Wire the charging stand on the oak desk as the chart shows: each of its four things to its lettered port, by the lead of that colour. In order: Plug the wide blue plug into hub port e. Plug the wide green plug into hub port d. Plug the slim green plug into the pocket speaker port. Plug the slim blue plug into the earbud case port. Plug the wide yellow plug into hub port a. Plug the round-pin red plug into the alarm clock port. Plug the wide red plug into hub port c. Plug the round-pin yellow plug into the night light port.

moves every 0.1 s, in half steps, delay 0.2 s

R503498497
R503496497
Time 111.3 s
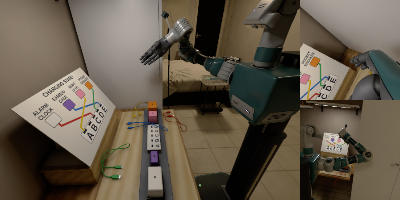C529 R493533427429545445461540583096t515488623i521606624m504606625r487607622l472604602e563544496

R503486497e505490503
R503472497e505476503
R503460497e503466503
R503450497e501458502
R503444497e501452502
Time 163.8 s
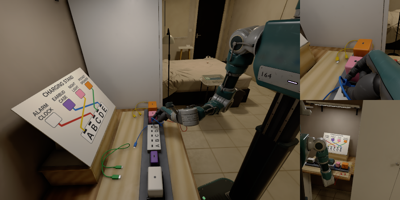C529 R498611397426567509497484599004t515533625i516559626m506545564r490543556l478541552e598601418

hold
hold
hold
R500502494496502511500
R499506490494504521500
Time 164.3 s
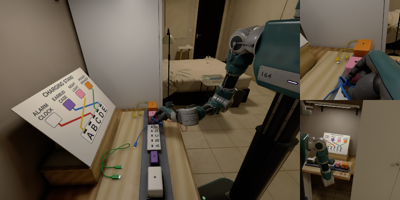C529 R498611397426567509497484599004t514533625i516559626m506545564r490543557l478541552e598601418

R501508489494506527500
R499506490494506527500
R500502494496504517500
R502500496498502507500
hold
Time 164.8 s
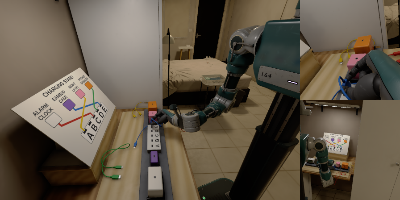C529 R497612395415552509504489599004t514533625i516559626m506545564r490543557l478541552e601601416

hold
R504502499501496502500
R506504500504496502500
R506506500504496502500
R504506499
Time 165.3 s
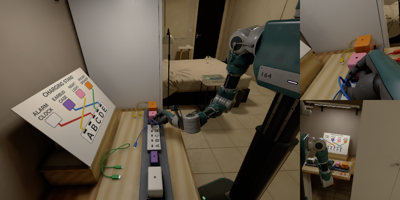C529 R497612395415551508503488599004t514533625i516559626m506545564r490543557l478541552e601601417

R503506497
R502504496
R502502496494498500500
R502502499490496501500
R503504503484502500500e502498506
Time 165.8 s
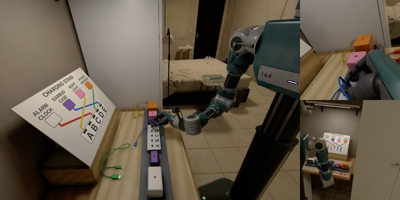C529 R497614394414551507501488599004t514533625i516559626m506545564r490543557l478541552e602601417

R503506503482510500500
R501506504483506499500t501510497i501490497l501500500
R501506504486498499500t501512497i501489497r500500499
Rt502514496i502487496l500500499
Rt501515495i502486495m500500499
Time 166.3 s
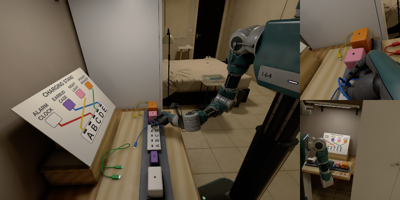C529 R497614395414551502503502600004t515533625i516559626m506545564r490543557l478541552e603600418

Rt501517494i503484494l500501499
Rt501518494i503482494
R500502497500498500500t502521492i504480492
R499502498t502528489i504473488
Rt502529488i504472487
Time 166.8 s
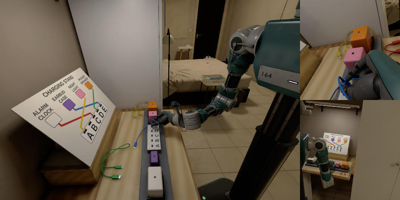C529 R498615395414551500502503600003t516534625i517559626m506545563r490543556l478542551e604600419

R498504501502498499500
R498506501
R500510500
R502512499
hold
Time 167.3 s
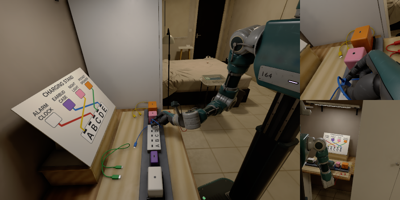C529 R497615395414551499501503600003t516534625i516559626m506545563r490543556l478542551e603600419

hold
hold
R499510498
R499514498
R500516500
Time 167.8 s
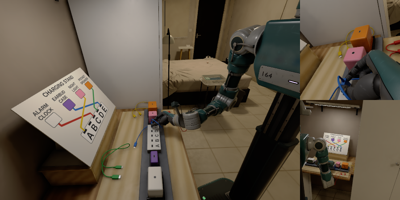C529 R497615395414551499501503600003t516534625i516559626m506545563r490543556l478542551e604600419

R499518498
R499518498
R497520497
hold
hold
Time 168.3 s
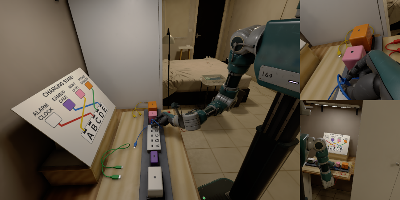C529 R497617396414551499501503600003t518534625i516559626m506545563r490543556l478542551e604600419

hold
R499508498
R502502499t499521492i503480491m500500502r500499502l500499501
R502500499t498507497i500494497m500500505r500498504l501498505
R502500499t498497499i500504499m500498508r500499506l501497506
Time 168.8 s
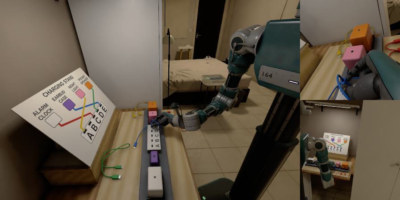C529 R497617396414551499501503600003t517534625i516559626m506545563r490543557l478542551e604600419

R510496499t498495500i499505500m500499509r500499504l501498506
R520490498i499505500
R531476499t498497500m500500502r500500502e519496513
R537470500t500499500i500501500m500500502r500500502l500500502e520494514
R527476500m500500501r500500502
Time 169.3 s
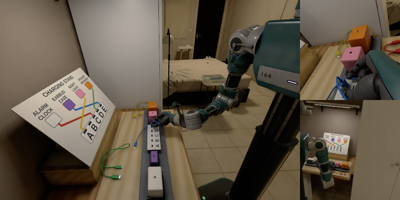C529 R501615396415552499501503600010t515529624i515565625m506543573r490541563l479539558e606600420

Rt500501500i500499500r500500502
Rt500501500
Rr500499501
hold
hold
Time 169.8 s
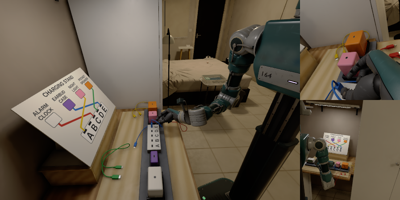C529 R504612396414552499501503600009t515529624i515564625m506543574r490540566l478539560e608599421

R513468497t500497500i500503500
R519436494497498500500
R508418482487488501500e493500504
R485426465474478501500e475502508
R451458444463466500500e458502510
R425492430456456499500e450498512
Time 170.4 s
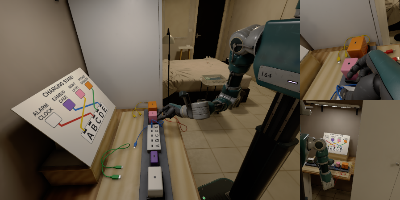C529 R505600393415551492496509600013t515527624i515567625m506543574r490540566l479539560e607600422

R410516422458454497500e439496516
R406524418462456496500e429494510
R406526412472460493500e415496495
R411524408484468490500e404494473
R416520401500482484500e391492439
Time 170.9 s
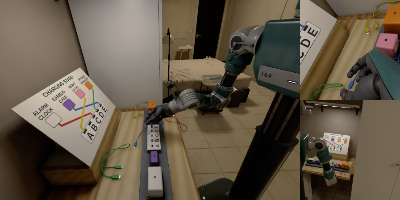C529 R485599373427543446463541583014t515526624i515567625m506543574r490540566l479539560e590599422

R422516393516494478500e378484407
R432510389535510470500e355460390
R443502396547524466500e346432380
R457494415552532468500e369418370
R470492430548532473500e408418365
